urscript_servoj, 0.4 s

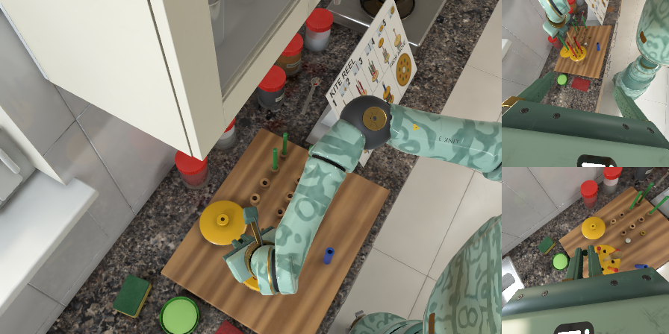R joints 103 8 -113 82 109 -110 -21, 542 -105 351, 40 -46 -79, -75 -66 1, 11. L joints 71 70 -47 105 -84 100 -109, 403 261 511, 7 -74 -67, -88 27 -39, 110. Torso joints 529. Camera 441 228 1325, 10 -46 -88, -99 -14 -3
servoj([1.8025, 0.1320, -1.9793, 1.4387, 1.8985, -1.9281, -0.3619]) # right
rq_move(231) # right
servoj([1.2440, 1.2274, -0.8122, 1.8325, -1.4722, 1.7425, -1.8987]) # left
rq_move(0) # left
set_torso([0.529])

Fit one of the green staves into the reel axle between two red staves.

servoj([1.6930, 0.1097, -2.0305, 1.3995, 1.8125, -1.8721, -0.2873]) # right
rq_move(254) # right
servoj([1.2430, 1.2282, -0.8119, 1.8317, -1.4706, 1.7421, -1.9002]) # left
